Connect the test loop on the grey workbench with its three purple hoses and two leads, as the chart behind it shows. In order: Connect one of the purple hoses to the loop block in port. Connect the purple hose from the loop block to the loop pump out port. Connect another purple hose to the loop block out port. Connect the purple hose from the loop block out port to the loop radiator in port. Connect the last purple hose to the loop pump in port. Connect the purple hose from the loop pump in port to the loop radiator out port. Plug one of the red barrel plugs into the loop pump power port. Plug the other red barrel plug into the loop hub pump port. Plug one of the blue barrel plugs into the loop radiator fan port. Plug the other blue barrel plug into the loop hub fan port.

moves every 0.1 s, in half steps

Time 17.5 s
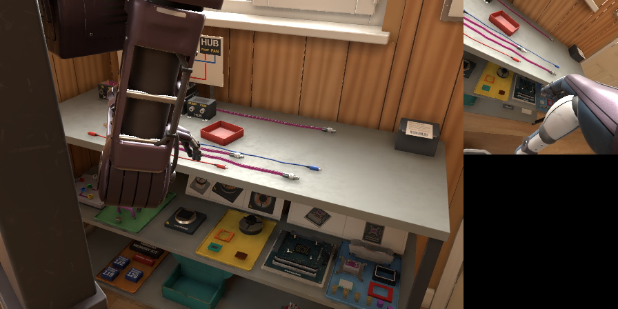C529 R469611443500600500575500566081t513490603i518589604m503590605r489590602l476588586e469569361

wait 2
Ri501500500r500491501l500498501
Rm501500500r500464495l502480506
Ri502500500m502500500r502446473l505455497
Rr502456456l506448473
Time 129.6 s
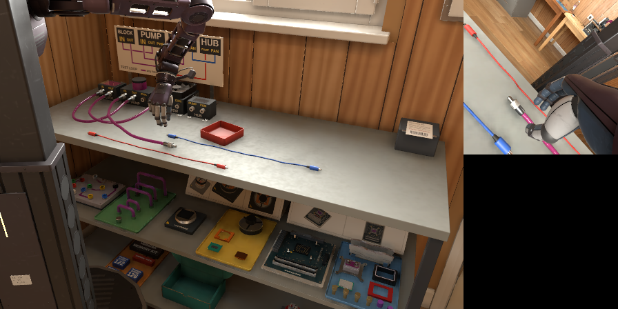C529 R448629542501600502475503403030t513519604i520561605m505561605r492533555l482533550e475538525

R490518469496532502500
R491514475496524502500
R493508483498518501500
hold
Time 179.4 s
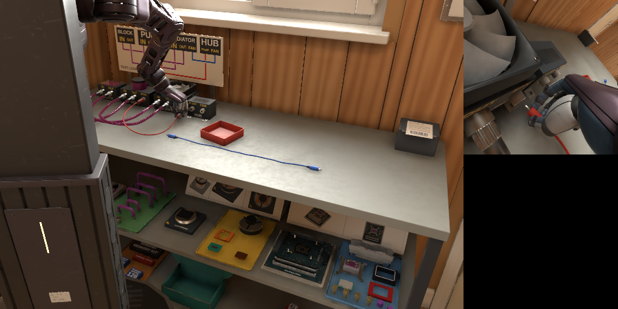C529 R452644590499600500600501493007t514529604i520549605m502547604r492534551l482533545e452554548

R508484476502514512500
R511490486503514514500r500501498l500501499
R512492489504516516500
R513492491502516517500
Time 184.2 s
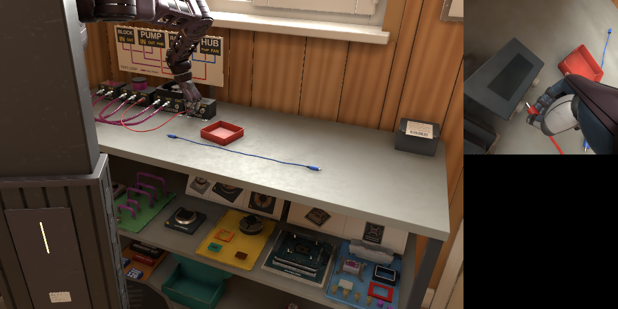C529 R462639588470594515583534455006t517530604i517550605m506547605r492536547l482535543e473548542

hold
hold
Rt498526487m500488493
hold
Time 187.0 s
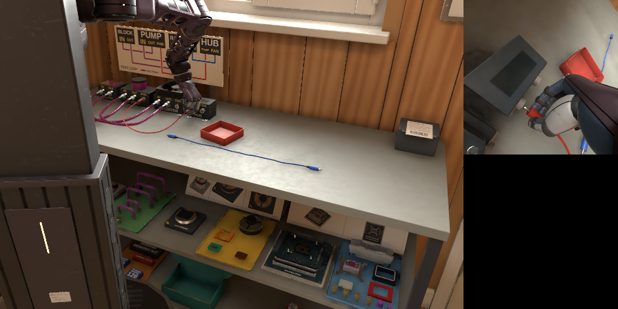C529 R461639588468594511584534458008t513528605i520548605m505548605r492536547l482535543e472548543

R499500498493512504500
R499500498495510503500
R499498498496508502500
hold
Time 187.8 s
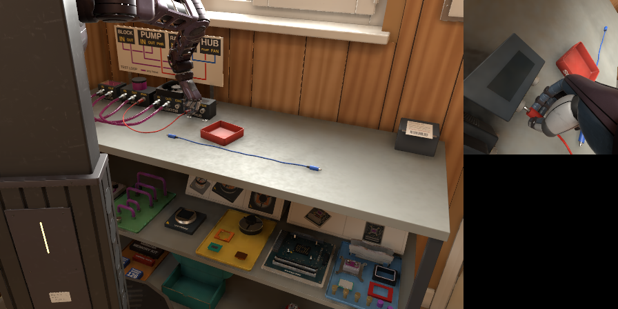C529 R462640588467594510581534451008t513528605i520548605m505548605r492536547l482535543e471550543

R500498500505492497500
R499498498505490497500
R497498499505490497500
R497498499504492498500
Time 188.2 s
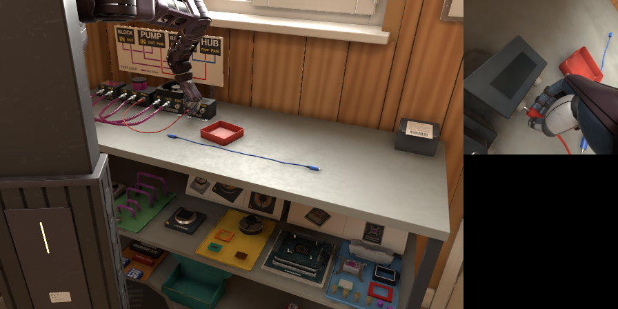C529 R462639588468594511584534458008t513528605i520548605m505548605r492536547l482535543e472549543

hold
R499498498502498499500
hold
hold
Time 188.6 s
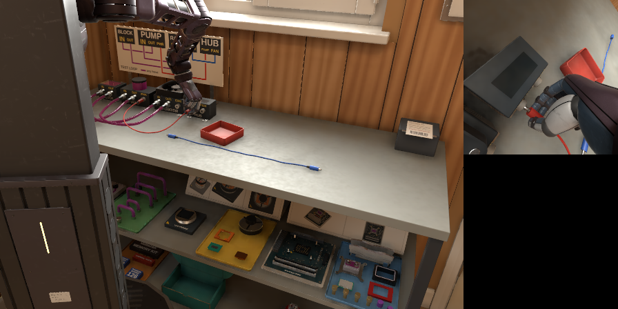C529 R462639588468594511585534459008t513528605i520548605m505548605r492536547l482535543e472548543

R499498498
R500498500
R499498503
R499498503
R500498504
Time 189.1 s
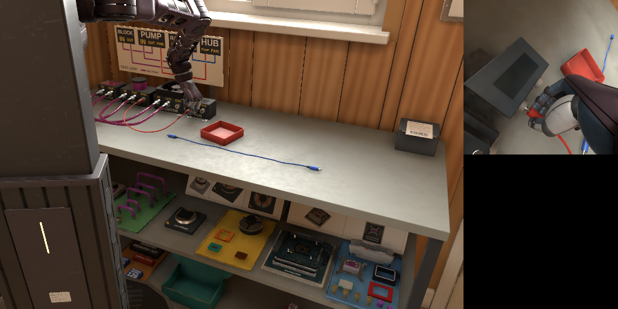C529 R462639589468594511585534459008t513528605i520548605m505548605r492536547l482535543e472549543

R500498504
R500498504
hold
hold
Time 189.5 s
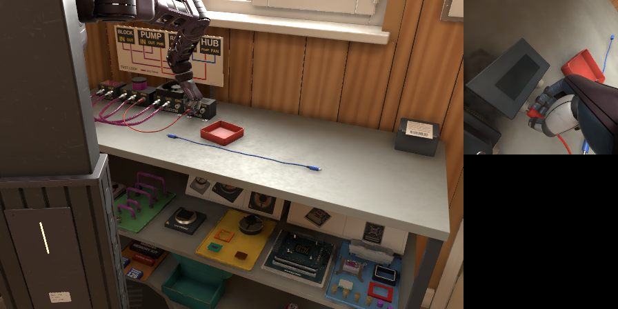C529 R462639589468594511585534459008t513528605i520548605m505548605r492536547l482535543e471549543

R500496504t503520493i498493498m499490495
R500496509t505532484i497486494m499484491r500500501l500500501
R502498512t507539476i497481491m498480487
R503498514m499479486
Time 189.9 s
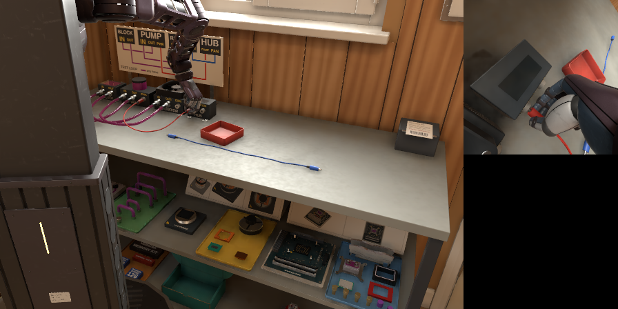C529 R462639590468594511585534459006t512529604i518549605m505548605r492536548l481535543e470549543

R504498512501500502500t507539475r500500499
Ri499480490m498479487l500500499
R503498510t507538476
hold
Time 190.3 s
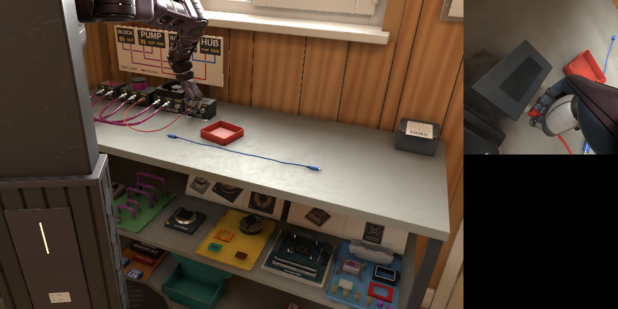C529 R462639591467594510584534459006t512530604i517549605m505548605r492536547l481535543e470550543

hold
R503500510
R504500512
R505500513
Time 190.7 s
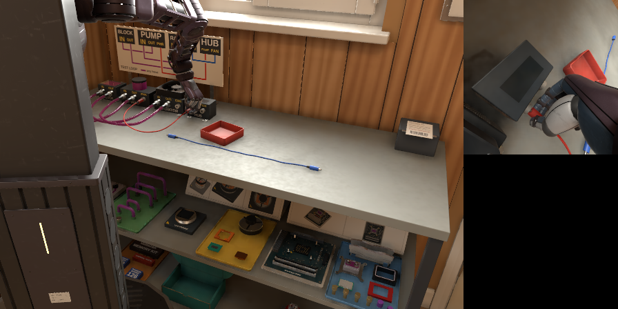C529 R462639591467594510584534459006t511530604i517549605m505548605r492536547l481535543e470550543

R505500513
hold
hold
hold
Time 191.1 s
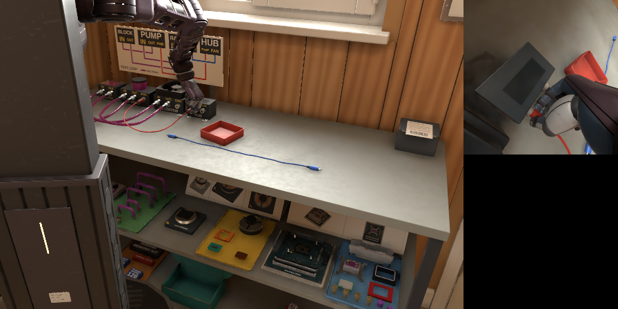C529 R463640592467594511584534459006t511530604i517548605m506548605r492536547l481535543e469551543

R501498502t506530484i500484493m498483490
R499498498500500500500t502511496i500495498m499494497
Rt500499500i499501500m500501500
Rt499497500i499503500m500503500
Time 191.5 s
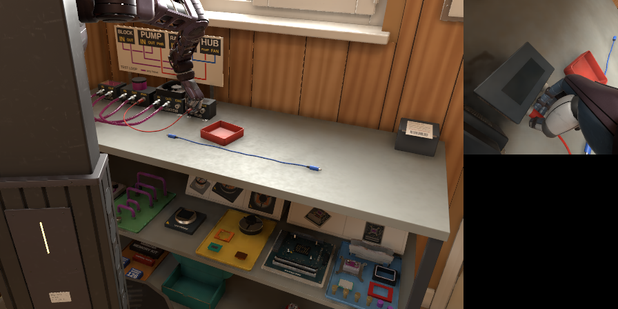C529 R463640591467594510584535459010t511527604i517550605m506550605r492536547l481535543e470550543

Rt500496500i499505500m500505500
Rt501493500i500510500m500508500r500499503l501499503
Rt501494500i501508500
Rt501497500i501503500m500503500r500498506l501499505
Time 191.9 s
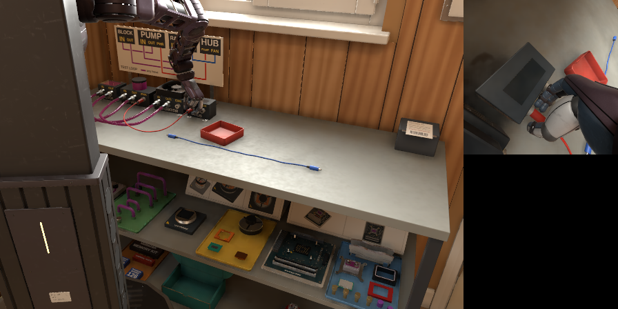C529 R463640592467594511584535459025t512521604i518558605m506558605r492535549l482534545e470550543

Ri502499500r500499503l500499503
hold
Rr500500502l500500501
R498498496l500500501
hold
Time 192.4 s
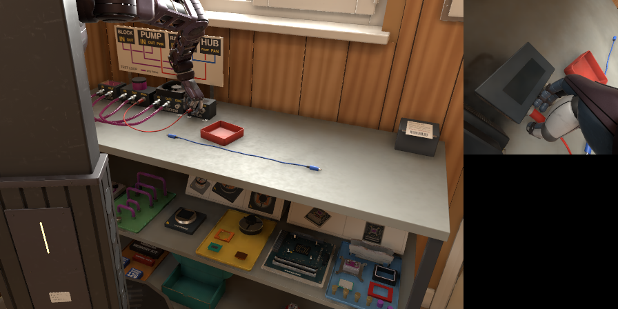C529 R463640591467594510584535459023t512521604i519557605m506557605r492534553l482533548e470550543

Rr500500502l500500501
Rl500500501
hold
Rl501500501
R501492497
R504480495
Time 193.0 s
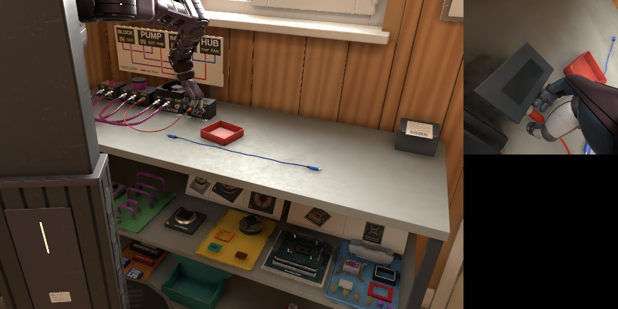C529 R463639591467594511584535459023t512521604i519557605m506557605r492534555l482533550e470550543

R507466492i501501500m500501500
R507456487
R501452479t500498500i500503500m500502500
R491452471
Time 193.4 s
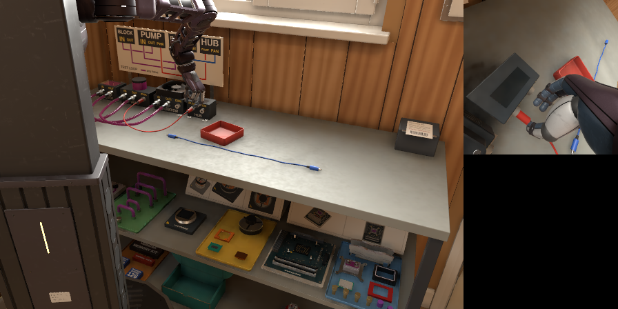C529 R464631589467594511584535459025t512521604i520558605m506558605r492534555l483533550e476543541

R487456466t500497500i500503500m500502500
R488466472
R491478482
R494490492
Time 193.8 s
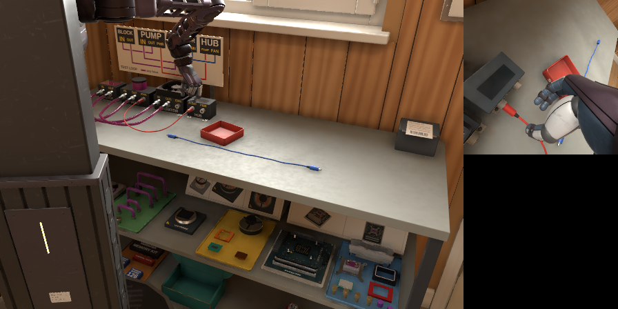C529 R462624584467594511584535459030t512518604i520561605m506560605r492534555l483533550e481538539

hold
hold
B499500501
B493496505
B481488514
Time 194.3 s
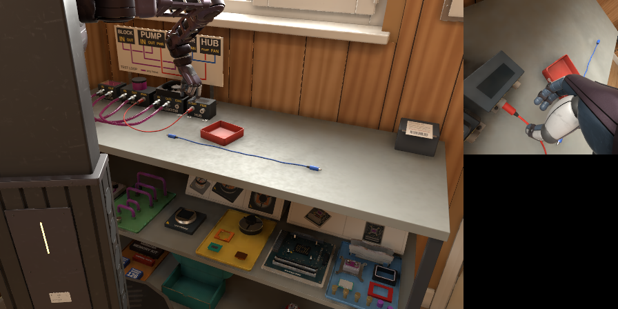C529 R462624584467594510585534459030t512518604i520561605m506560605r492534555l483533550e482538538

B467480524
B457474532
B452470536
B452469536
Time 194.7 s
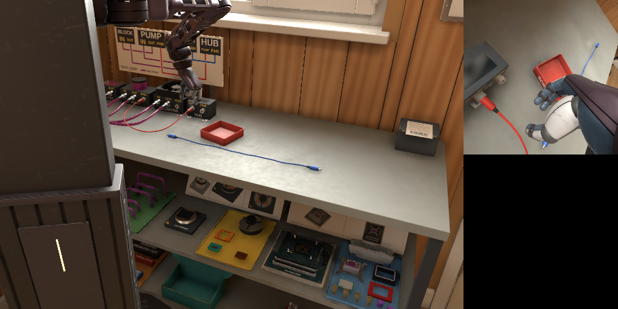C529 R463624573466594508588535467030t512518604i520561605m506560605r492534555l483533550e487538530

B455472534
B464478528
B475485519
R494500502 B488493509
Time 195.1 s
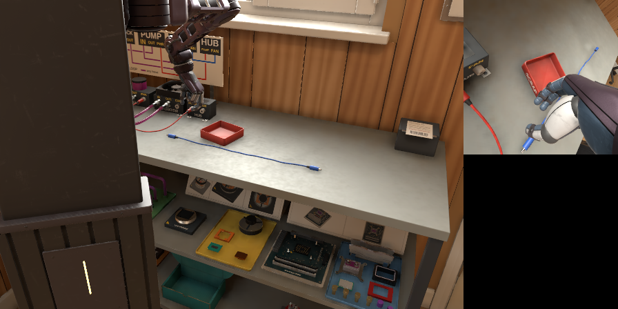C529 R465624563465594505590535474030t512518604i520561605m506560605r492534555l483533550e491538523

hold
hold
hold
hold
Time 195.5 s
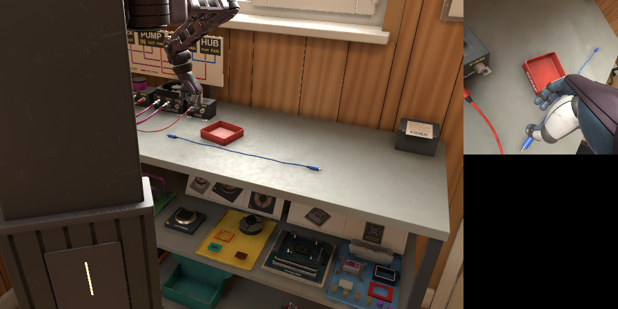C529 R464624563466594504590534475030t512518604i520561605m506560605r492534555l483533550e491538522

hold
hold
hold
R497498497499494498500
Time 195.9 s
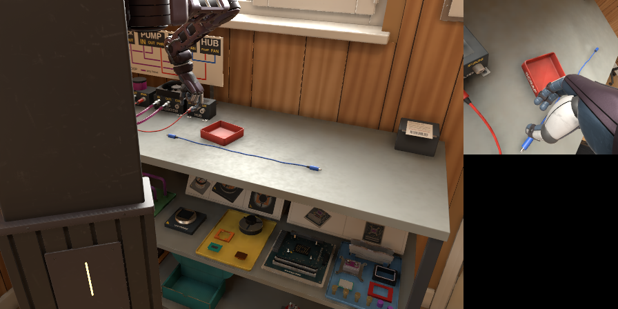C529 R464624563465594504590535475030t512518604i520561605m506560605r492534555l483533550e492538522

R494498495499486496500
R491498492500478494500
R489496491502470493500
R488496489501466491500
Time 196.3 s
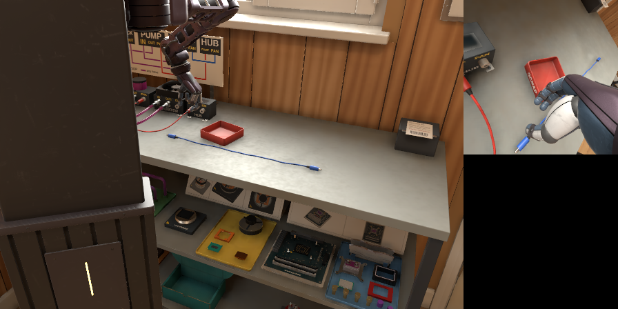C529 R463624562469595500594531488030t512518604i520561605m506560605r492534555l483533550e491537523

R488496487501464491500
R487498485501462489500
R488500487501462491500
R488502487503462491500
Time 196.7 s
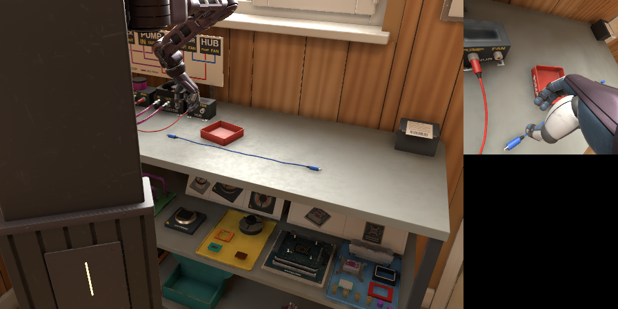C529 R461624559476597493596525513030t512518604i520561605m506560605r492534555l483533550e490536523

R486502488503462491500
R486502488503462491500
R488504487504464492500
R487508485506464492500
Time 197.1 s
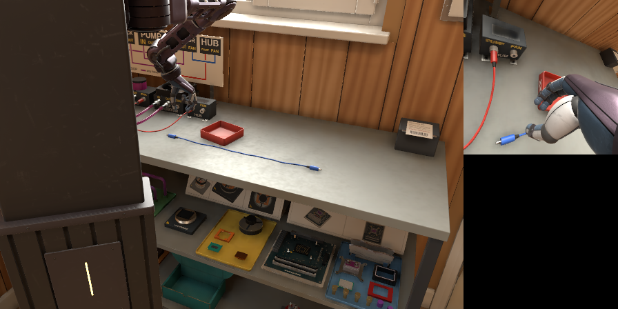C529 R459625557484598490590518539030t512518604i520561605m506560605r492534555l483533550e489535524

R487510485506462492500
R487510485506462492500
R487510485506462494500e496500501
R487512485506462494500e496502501
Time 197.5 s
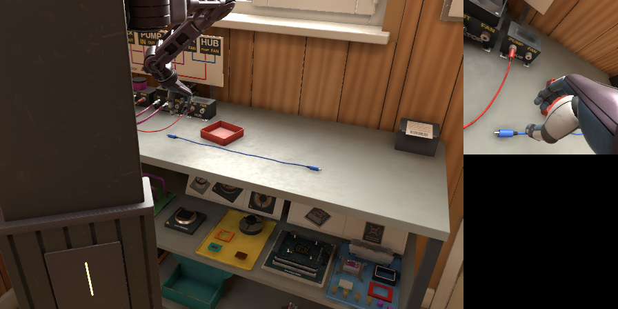C529 R457627555492599491578512562030t512518604i520561605m506560605r492534555l483533550e488536524

R487514485508462493500e496506501
R487516485509464495500e498508501
R487516485509464495500e507514496
R490516487507464496500e512522492
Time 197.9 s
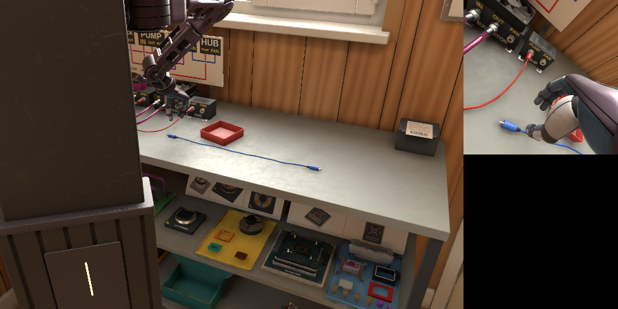C529 R455630552498600495559505581030t512518604i520561605m506560605r492534555l483533550e488537524

R490516487508468498500e512520492
R493512490506476498500e512516492
R494508494504484499500e512514492
R496504495502492499500
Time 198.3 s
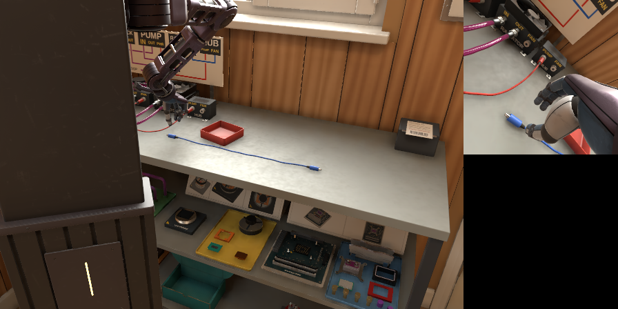C529 R453633551500600499543501590030t512518604i520561605m506560605r492534555l483533550e490541523

R499500496502496499500
hold
hold
R497500499
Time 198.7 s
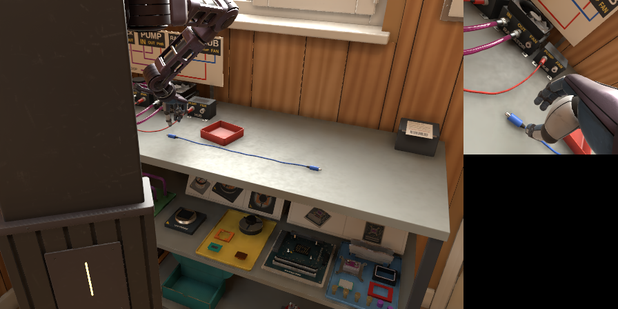C529 R454633550501600500541500591030t512518604i520561605m506560605r492534555l483533550e490541522

R496510499t501503500m500498500
R492526500t501508499i499497500m499496499r500500499l500500499
R490542503501500502500t500502500i500500501m500499500r499500500l499500500
R489552504t500506499i500497500m500497499r500500499l500500499e486548494
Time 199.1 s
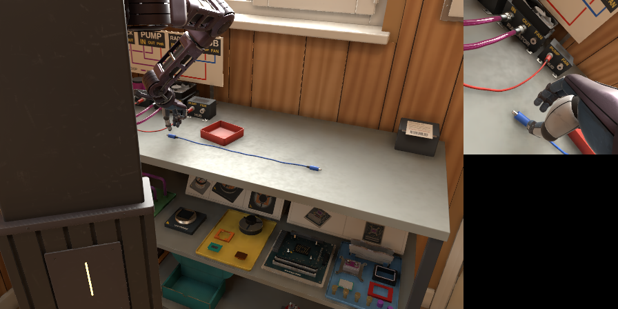C529 R452639551500600500541500591024t513523604i520560605m505558605r492534555l482533549e488545523

R492550500t500502500i500496500m500496500r500500501l500500501e491550490
R497542499t500502501i500494500
R497526499t500501501m500496501
R497512499t500502500i500495500m500496500
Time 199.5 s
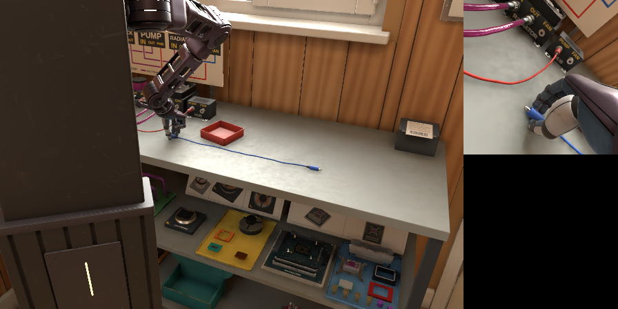C529 R451647551500600500542500591017t512525604i520555605m505554605r492534556l482533550e486552521

Rt500504500i500495500m500495500
R499504498t501504500i500494500m500495500
Rt501504500i500494500m500495500
Rt501501500i500494500m500500499
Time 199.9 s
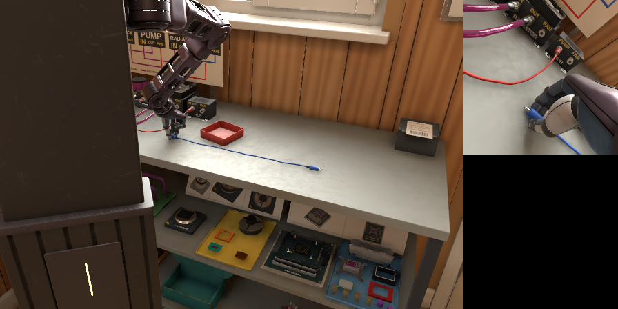C529 R451647551499600500542500591011t512526605i520549606m505549606r492534556l482533550e486553521

Rt501502500m500499500
Rt501509497i499496498m500496498r500500499l500500499
Rt501516495i499494497m499493497r500500497l500500498
Rt502519493i498492496m499492496l501500498
